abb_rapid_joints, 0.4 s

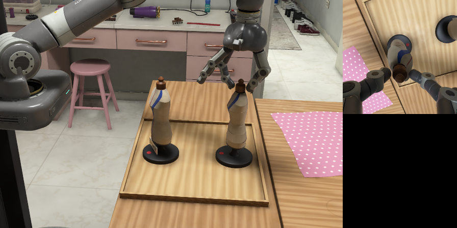R joints -38 64 -88 70 24 120 126, 701 2 255, -1 0 -100, -94 34 1, 32, tips 0 -28 175, 30 107 170, 0 27 178, -30 110 169. Torso joints 775. Camera 615 -1106 722, -9 88 -46, 99 10 1
MoveAbsJ [-38.1,64.0,-87.9,70.4,23.9,120.0,126.0], vmax, fine, tool0;
g_MoveTo 32.2;
Set_thumb [0.0,-28.3,175.5];
Set_index [30.3,106.9,169.9];
Set_middle [0.0,27.2,178.1];
Set_ring [-30.3,109.8,168.8];
Set_torso [775.0];

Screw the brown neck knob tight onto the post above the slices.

MoveAbsJ [-36.4,54.5,-73.8,70.5,16.8,108.1,86.7], vmax, fine, tool0;
g_MoveTo 33.2;
Set_thumb [0.0,-29.5,175.5];
Set_index [30.3,123.1,158.0];
Set_middle [0.0,27.5,178.1];
Set_ring [-30.3,123.5,158.3];
